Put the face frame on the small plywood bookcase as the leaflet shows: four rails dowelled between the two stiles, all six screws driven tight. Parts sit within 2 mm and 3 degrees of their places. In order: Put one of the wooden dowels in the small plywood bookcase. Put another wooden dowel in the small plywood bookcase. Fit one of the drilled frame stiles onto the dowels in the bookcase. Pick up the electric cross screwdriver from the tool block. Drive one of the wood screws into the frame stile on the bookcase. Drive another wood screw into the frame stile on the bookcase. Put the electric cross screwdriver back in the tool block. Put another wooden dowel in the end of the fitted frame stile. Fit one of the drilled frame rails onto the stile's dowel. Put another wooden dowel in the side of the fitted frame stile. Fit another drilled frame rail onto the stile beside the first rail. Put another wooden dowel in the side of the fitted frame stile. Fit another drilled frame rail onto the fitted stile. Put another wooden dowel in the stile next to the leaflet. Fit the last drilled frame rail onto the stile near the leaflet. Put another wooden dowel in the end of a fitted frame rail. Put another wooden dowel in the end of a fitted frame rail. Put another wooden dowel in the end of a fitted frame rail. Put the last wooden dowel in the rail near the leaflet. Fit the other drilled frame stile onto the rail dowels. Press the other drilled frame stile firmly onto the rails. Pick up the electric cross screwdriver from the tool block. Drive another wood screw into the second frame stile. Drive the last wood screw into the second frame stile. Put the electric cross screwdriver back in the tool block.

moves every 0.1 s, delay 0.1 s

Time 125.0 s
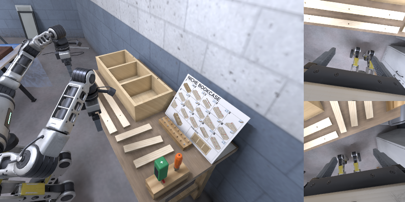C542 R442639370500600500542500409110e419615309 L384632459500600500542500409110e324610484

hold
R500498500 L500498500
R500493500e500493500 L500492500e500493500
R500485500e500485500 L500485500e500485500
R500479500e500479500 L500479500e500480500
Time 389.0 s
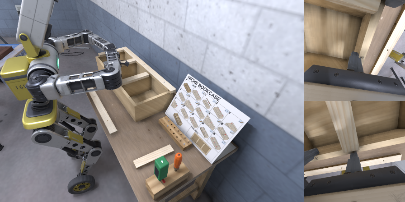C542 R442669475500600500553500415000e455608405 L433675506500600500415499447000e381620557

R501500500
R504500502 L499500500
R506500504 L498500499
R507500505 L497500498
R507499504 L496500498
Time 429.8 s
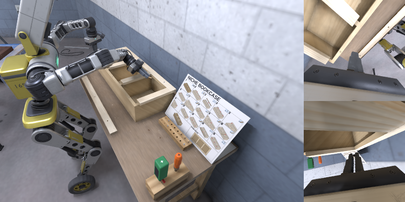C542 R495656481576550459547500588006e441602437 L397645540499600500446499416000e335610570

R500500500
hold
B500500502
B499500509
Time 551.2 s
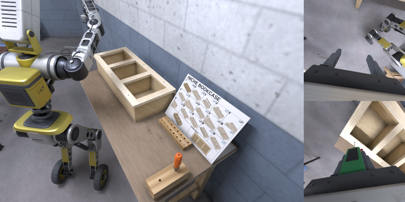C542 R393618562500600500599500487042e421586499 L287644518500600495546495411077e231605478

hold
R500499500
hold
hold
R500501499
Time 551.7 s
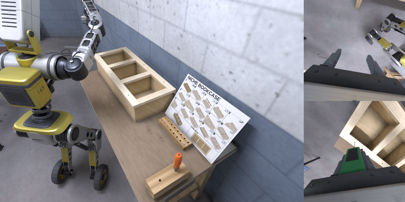C542 R394618562500600500599500487042e421586499 L287644518500600495546495411077e231605478

R500504498
R500507497
R500508496
R500508497
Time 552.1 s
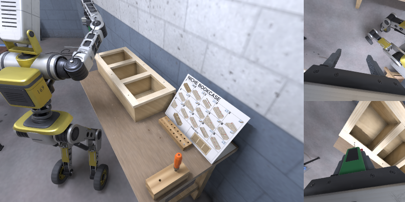C542 R394622560500600500599500487042e424588499 L287644518500600495546495411077e231605478

R500506499
R500504500
R500502500
R500501500
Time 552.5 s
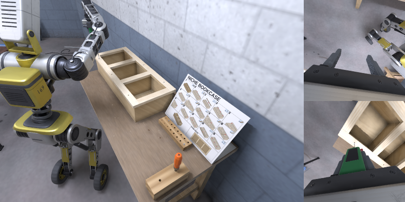C542 R394624560500600500599500487042e425589499 L287644518500600495546495411077e231605478

hold
hold
hold
R499500499
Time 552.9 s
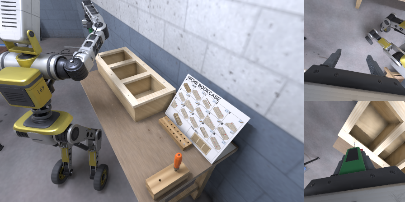C542 R394624560500600500599500487042e426589499 L287644518500600495546495411077e231605478

R499503499
R500505500
R500506500
R500506500
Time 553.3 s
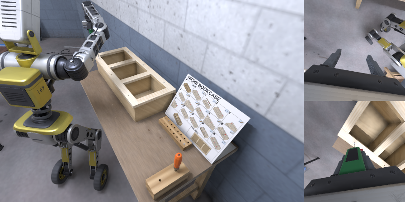C542 R394626560500600500599500487042e426590499 L287644518500600495546495411077e231605478

R500506500
R501506500
R500506500
R500508500
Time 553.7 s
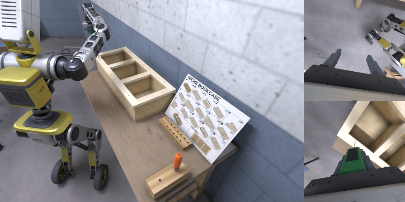C542 R394628560500600500599500487042e427591499 L287644518500600495546495411077e231605478

R500511501
R501514501
R501516501
R500517501
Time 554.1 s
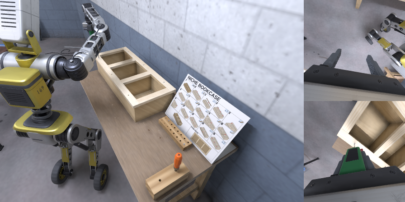C542 R394628560500600501599500487042e428592499 L287644517500600495546495411077e231605478

R500518502
R500519502
hold
R500519502
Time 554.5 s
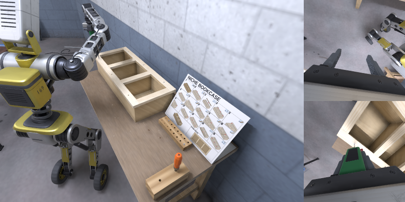C542 R393629560501600501599499487042e428592499 L287644517500600495546495411077e231605478

R500519502
R500519502
hold
hold
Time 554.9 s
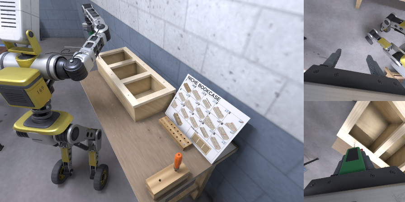C542 R393629560501600501599499487042e428592499 L287644517500600495546495411077e231605478

hold
R500518502
R500519502
hold
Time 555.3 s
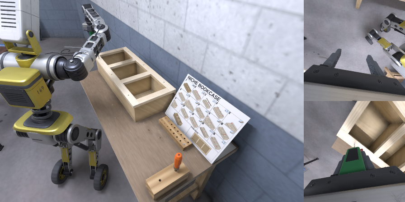C542 R393630560501600501599499488042e428592499 L287644517500600495546495411077e231605478

hold
hold
R500519502
hold
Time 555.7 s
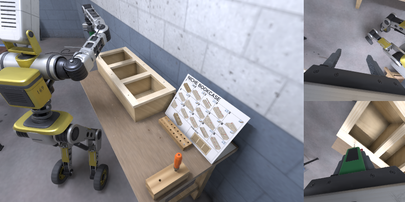C542 R393630560501600501599499488042e428592499 L287644517500600495546495411077e231605478

R500519502
hold
R500519502
R500519502
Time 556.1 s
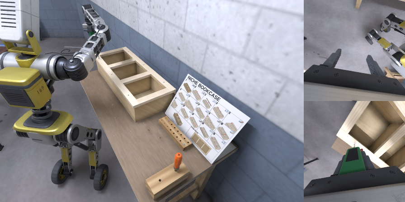C542 R393630560501600501599499488042e428593499 L287644517500600495546495411077e231605478

hold
R501519502
hold
R500519502
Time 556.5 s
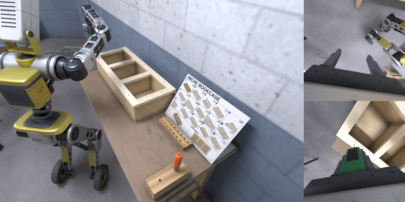C542 R394631560501600501599499488042e428593499 L287644517500600495546495411077e231605478

hold
R500519502
hold
R500519502
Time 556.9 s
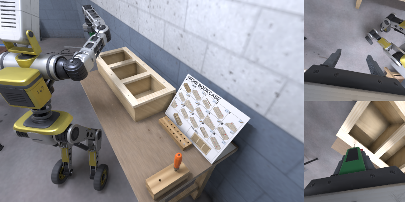C542 R393631560501600501599499488042e428593499 L287644517500600495546495411077e231605478

R500519502
R500519502
R501519502
R501520502
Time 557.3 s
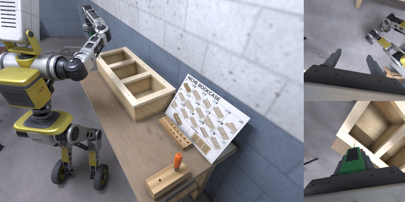C542 R393631560501600501599499488042e428593499 L287644517500600495546495411077e231605478

hold
R500519502
hold
hold
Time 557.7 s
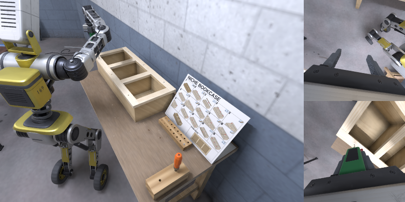C542 R393632560501600501599499490042e429593499 L287644517500600495546495411077e231605478

R501519502
R501520502
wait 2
R500515502
R500510502
R501500502
R502489501499503501500
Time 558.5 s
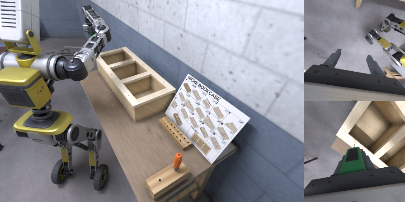C542 R393632560501600501599499489042e428593499 L287644517500600495546495411077e231605478

R509482497
R518480493
R531488488
R542496484
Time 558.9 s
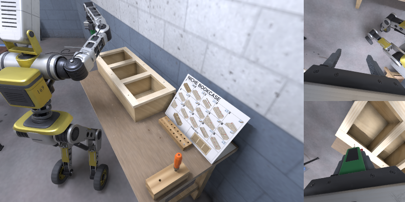C542 R399625558500600500599500487042e434591496 L287644518500600495546495411077e231605478

R548500482e542501478
R549500481
R549500481
R550501481
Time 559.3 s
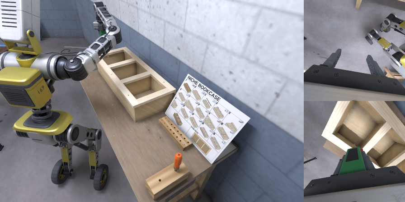C542 R420625550500600500599500487042e451592487 L287644518500600495546495411077e231605478

R550501481
R549501481
R547501482e523503475
R544500483e519501476
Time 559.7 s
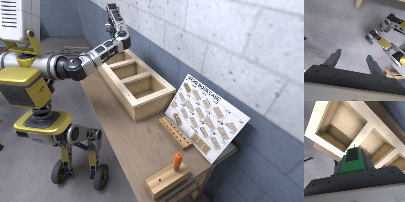C542 R439626543500600500599500487042e461595479 L287644518500600495546495411077e231605478

R534499487
R522500492
R510500496
hold
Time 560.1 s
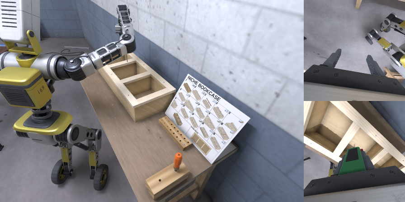C542 R455626537500600500599500487042e468596471 L287644518500600495546495411077e231605478

hold
hold
B500500497
B501500488
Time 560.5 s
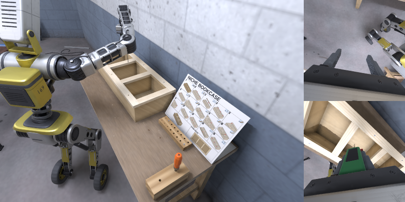C542 R456626537500600500599500486042e468596470 L287644518500600495545495411077e231605479

R500499500 B502500474
R501499500 L501500500 B503500461
B504500450
R501499499 L501500500 B504500441
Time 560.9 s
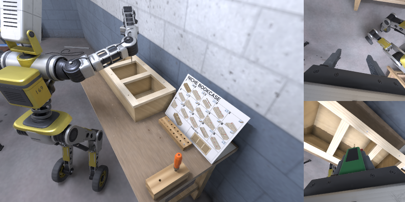C542 R465626528500600500597500478042e471596463 L296644524500600495538495407077e235605488

B505500433
R500499499500501501500 B505499428
R500499499 B505499426
R500499499500500500500 L500500500 B505500426
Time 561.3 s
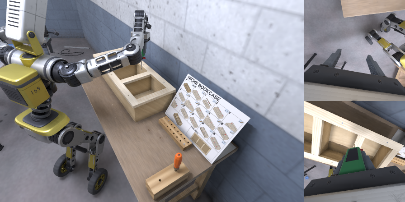C542 R485626504499600500590501457042e476596440 L319644535499600495518495402077e250605512

B505500428
B505500433
B504500441
R500499500 B503500451
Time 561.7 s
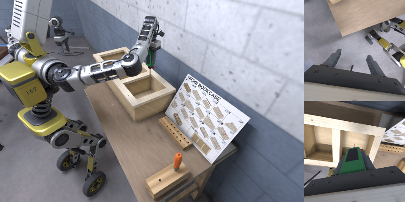C542 R499626476500600500579501439042e477596414 L343644542497600495496495400077e272605533

B503499462
R499499501 L499500500 B502500474
B501500488
R499499502 L498500500
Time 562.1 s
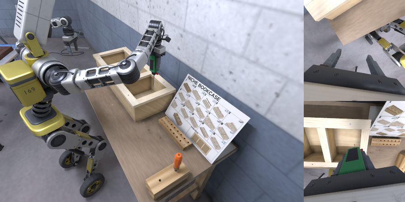C542 R504626461500600500573501431042e475596399 L356644543497600496486495401077e287605544

hold
hold
L500500500
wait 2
R504499493
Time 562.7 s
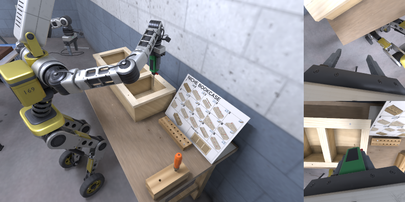C542 R504626462500600500573500431042e475596400 L355644543497600496486495401077e286605543

R509500485
R516501473
R522502464
R526503458
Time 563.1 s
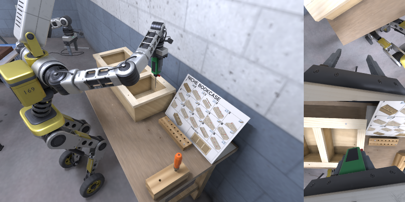C542 R508627455500600500573500432042e475597396 L355644543497600496486495401077e286605543

R526504457
R525508459
R523514463
R519527470e497508483
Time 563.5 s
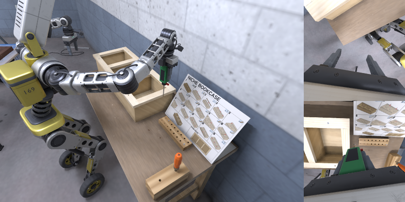C542 R519629437499600501573501431042e474600386 L355644543497600496486495401077e286605543

R515538477
R511542482
R508541486
R505532490
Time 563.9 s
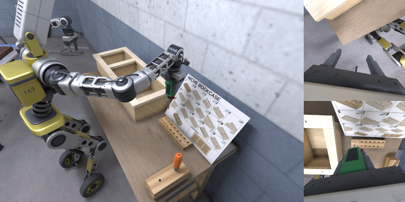C542 R527647425499600500573501431042e473606379 L355644543497600496486495401077e286605543

R503520494
R502508497
hold
R499499500
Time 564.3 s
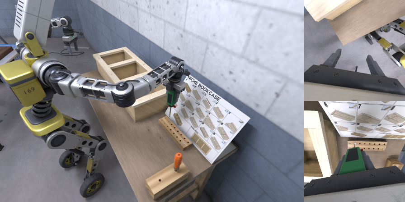C542 R528655423500600500573500431042e473608377 L355644543497600496486495401077e286605543

hold
hold
R500502499
R499506498
